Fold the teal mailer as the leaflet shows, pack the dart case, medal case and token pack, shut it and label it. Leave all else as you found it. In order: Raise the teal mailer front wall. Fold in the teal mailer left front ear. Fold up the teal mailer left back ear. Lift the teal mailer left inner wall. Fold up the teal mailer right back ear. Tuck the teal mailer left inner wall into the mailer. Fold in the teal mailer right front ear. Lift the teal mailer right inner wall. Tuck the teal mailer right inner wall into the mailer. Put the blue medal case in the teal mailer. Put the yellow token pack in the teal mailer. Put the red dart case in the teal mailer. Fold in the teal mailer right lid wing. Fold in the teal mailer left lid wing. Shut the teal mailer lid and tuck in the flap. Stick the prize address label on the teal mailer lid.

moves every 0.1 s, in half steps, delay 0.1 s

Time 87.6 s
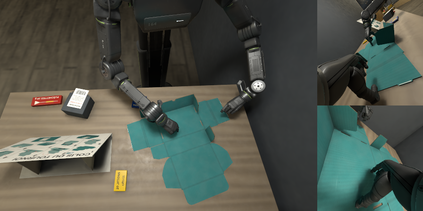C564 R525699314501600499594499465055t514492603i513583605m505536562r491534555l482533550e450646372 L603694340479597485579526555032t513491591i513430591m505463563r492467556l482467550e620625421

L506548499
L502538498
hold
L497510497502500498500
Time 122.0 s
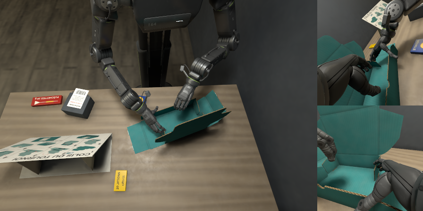C564 R512686323568571519528499404081t516472592i522607591m501608592r489604592l476601575e433646397 L542666340488598484556520581047t513488605i518428606m503428605r490430602l477429592e606637420

L637470513492522506500t500498500i500504500m500505500r500504500l500503500
L635470512492522506500i500504500m500505500l500502500
L635472512492522506500t500497500i500504500m500505500r500504500l500503500
L637472513494522507500i500505500
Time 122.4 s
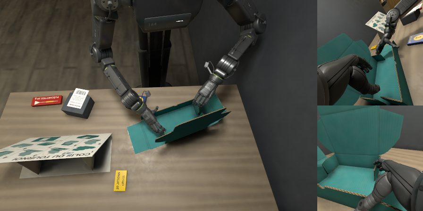C564 R512686323568571519528499404081t516472592i521607591m501608592r489604592l476601575e433646397 L562662342483597482565525572043t513488605i518432606m503433605r490433602l477431592e628614425

L637474513494520507500t500494500i500503500r500504500l500504500
L628482513494516507500t500499500m500502500r500502500
L613496516492512506500t500496500i500506500m500505500r500505500l500505500
L596512520492508506500t500496500
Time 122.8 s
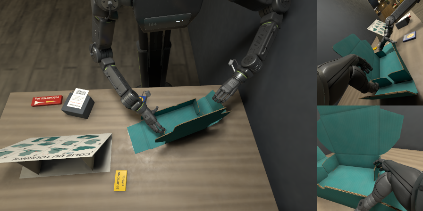C564 R512686323568571519528499404081t516472592i522607591m501608592r489604592l476601575e433646397 L585659344478595480571530564036t513484605i517436606m503437605r490437602l477436592e635596430

L581530525494504507500i500506500m500505500r500505500l500504500
L553550518495502505500t500495499i500503499m500501500
L523570509495500505500t501487497i500507498m500504499r500503500l500503500
L496586499495500505500t500499500i500501500m500501500
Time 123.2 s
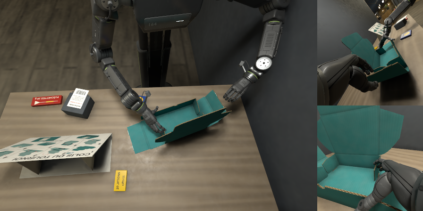C564 R512686323568571519528499404081t516472592i521607591m501608591r489604592l476601575e433646397 L596668348473593477570536562019t513474603i517444604m503442605r490442602l477440592e634598434

L479592491494500507500t500495499i500503500m500502500
L466578486494504507500t499504501i500499501
L457558482492508508500t500498500i500501500
L448528478492514508500t500503501i500499500m500501500
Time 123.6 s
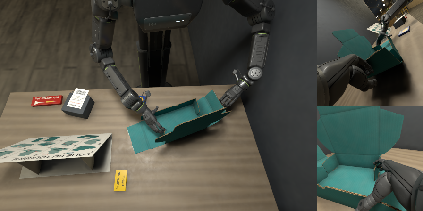C564 R512686323567571519528499404081t516472592i521607591m501608591r489604592l476601575e433646397 L592680346469591474570541559020t513476604i517444605m504443605r490443602l477441592e627613432

L442506476491516510500i500499500
L442490474491520512500
L443484473491524514500
L441484470491524514500t500501500
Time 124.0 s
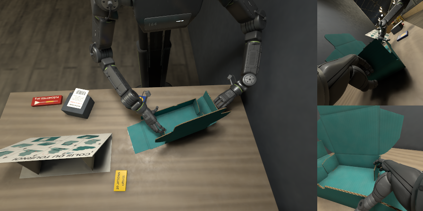C564 R512686323568571519528499404081t516472592i521607591m501608591r489604592l476601575e433646397 L582680341459587473573549548021t513477604i517444605m503444605r490443602l477441592e623621427

L439488472493522513500t500502500i500498500m500497500r500498500l500499500e479530456
L438498474496518509500t500502500e479526458
L442504476497514505500t500503500i500495500m500497500r500497500l500497500
L455506481498510502500t500504500i500494501m500497500r500497500l500496500
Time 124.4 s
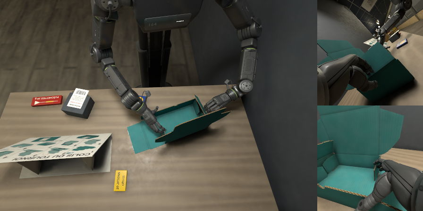C564 R512686323567571519528499404081t515472592i521607591m501609591r489604592l476601575e433646397 L571679337451583476575555538024t513479604i517445604m503441605r490441602l477440592e619626420

L470506487500506498500i501492501
L479508493t500505500i501487502m500494501r500496500l500496500
L487506495503502495500t500502500m500497500r500498500l500498500
L490506498503502495500t500505500i500494500m500491501r500495500l500495500
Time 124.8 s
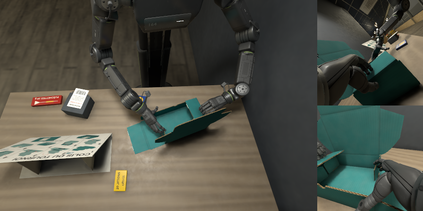C564 R512686323568571519529499404081t515473592i521607591m501609591r489604592l476601575e433646397 L567679335450584477576554535035t512484604i518434606m503439604r490437602l477435592e617627417

L490504498504502493500t500503500i500501500m500493501r500497500l500497500
L492504498t500506500i499498499m500489501r500494500l500494500
L493504496502500492500t500503500i499500500m500493501r500497500l500497500
L493504496504500493500t500507500i500495500m500490501r500494500l500494500
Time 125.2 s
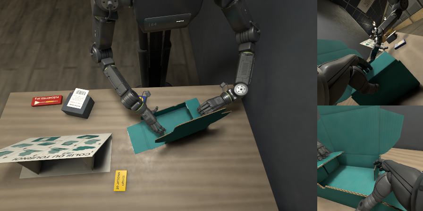C564 R512686323568571519529499404081t515473592i521607591m501609591r489604592l476601575e433646397 L566680335454586479579551535047t512489604i517432605m503428605r490431602l477429592e618626416

L493504496504502493500t500505500i500495500m500497500
Li500495500m500501500
Li500496500
L498502502500500498500m500503500
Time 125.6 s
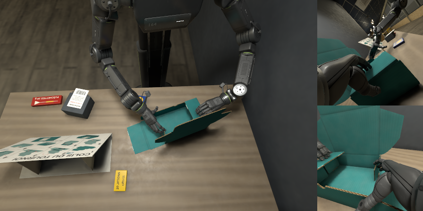C564 R512686323568571519529499404081t515473592i521607591m501609591r489604592l476601575e433646397 L565680334456587481580548535056t512493604i518426605m503425605r490428602l477425592e618626415

Li500501500m500503500
Lm500504500
hold
Lm500504500
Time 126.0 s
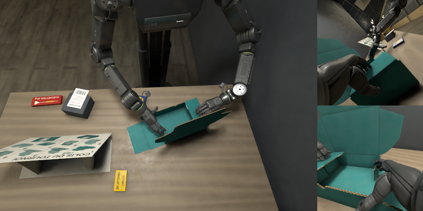C564 R512686323568571519529499404081t515473592i521607591m501609591r489604592l476601575e433646397 L565680334456588481580548536055t512494604i518427605m503426605r490428602l477425592e618626415

Lm500504500
Lm501504500
Lm501504500
L498502500500500498500t500503500i500498500m501501500r500497500l500498500
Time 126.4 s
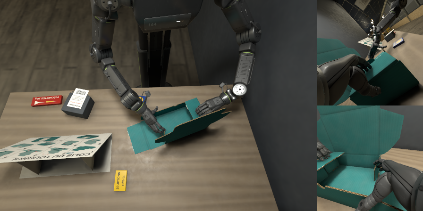C564 R512686323568571519529499404081t515473592i521607591m501609591r489604592l476601575e433646397 L565680334456588481580548536054t512494604i518427605m503427605r490428602l477425592e618626415

L498502500501500496500
L497504497504502493500t500505500i500496500m500498500r500495500l499496499
L495506497504502491500i500496500m500497500
L491510494506506485500t500504500i500496500m500496500r500496500l499496498
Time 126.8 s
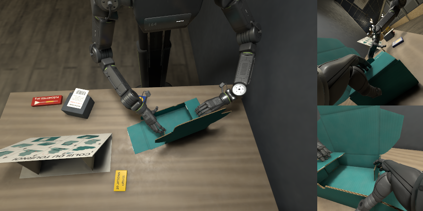C564 R512686323568571519529499404081t515473592i521607591m501609591r489604592l476601575e433646397 L565681334459590483582544536062t512498604i518423605m503425605r490423602l477422591e618625414

L487518493510510476500m500495500
L486526491513512468500t500499500i500501500m500499500r500501500l500499500
L490532491514512466500l500499500
L494532492511512468500t500495500i500501500m500501500r500504500l500502501
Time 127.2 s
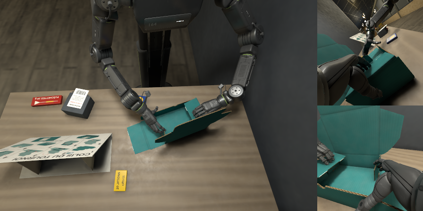C564 R512686323568571519529499404081t515472592i521607591m501609591r489604592l476601575e433646397 L563686333475596492591527532064t512498604i518423605m503422605r490423602l477422591e618624408

L499528496508510473500t501493500i500503500m500502500r500505500l500504501
L501526496505510477500t501493500i500504500
L502522498504510481500t500493500i500506500m500504500r500505500l500504500
L504520501504508484500t500494500i500507500m500505500r500505500l500504500e497494477
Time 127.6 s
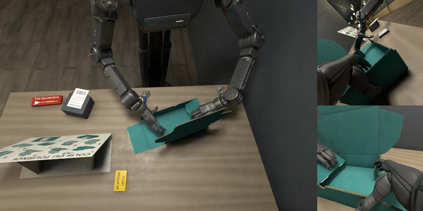C564 R512686323568571519528499404081t515472592i521607591m501609591r489604592l476601575e433646397 L564690333486599496595514528054t513491604i518425605m503424605r490427602l477426592e617624402

L506518501505508489500t500494500i500507500m500505500r500505500l500505500
L506518501504506491500t500495500i500506500m500505500r500505500l500504500
L504518501502506492500t500495499i500506500m500505500r500505500l500504500
L505518503t500495499i500506500m500505500r500505500l500504500
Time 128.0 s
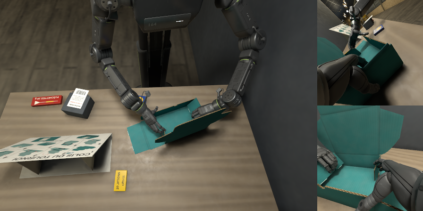C564 R512686323568571519528499404081t515472592i521607591m501609591r489604592l476601575e433646397 L565693333493600498597508524040t513484604i518432605m504431605r490435602l477433592e617623400

L505516505500502500500t500495499i500506500m500504500r500504500l500504500
L505514505t500496500i500505500m500504500r500504500l500504500
L505512505t500497500i500506500m500503500r500504500l500504500
Lt500496500i500506500m500503500
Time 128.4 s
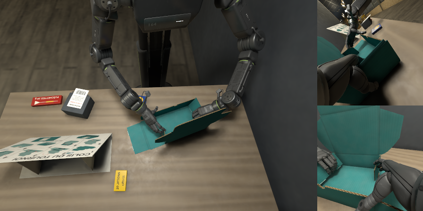C564 R512686323568571519528499404081t515472592i521607591m501609591r489604592l476601575e433646397 L566695333492600498597508523033t513480604i517435605m504435605r490438602l477437592e616624400

L505506503t500495499i500507499m500504499l500503500
Lt500494499i500508500m500504500r500502499
L505504503t500493498i500509499m500504499r500502499l499503500
L505504503t501493499i500510499m500504500r500502499
